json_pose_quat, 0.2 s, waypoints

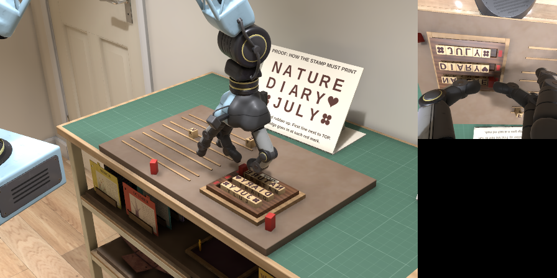R 500 -312 72, 2 3 -100, 27 96 3, 23, tips 0 -25 157, 30 106 170, 0 21 159, -30 106 170. Camera -443 -854 695, 74 49 -46, 53 -84 -5
{"arm": {"position": [0.500, -0.312, 0.072], "rotation": [0.006, 0.136, 0.991, 0.016], "gripper": 0.023, "thumb": [0.000, -0.025, 0.157], "index": [0.030, 0.106, 0.170], "middle": [0.000, 0.021, 0.159], "ring": [-0.030, 0.106, 0.170]}}

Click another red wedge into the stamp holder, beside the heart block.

{"arm": {"position": [0.468, -0.342, 0.074], "rotation": [0.005, 0.112, 0.994, 0.016], "gripper": 0.028, "thumb": [0.000, -0.027, 0.157], "index": [0.030, 0.121, 0.160], "middle": [0.000, 0.024, 0.160], "ring": [-0.030, 0.123, 0.159]}}
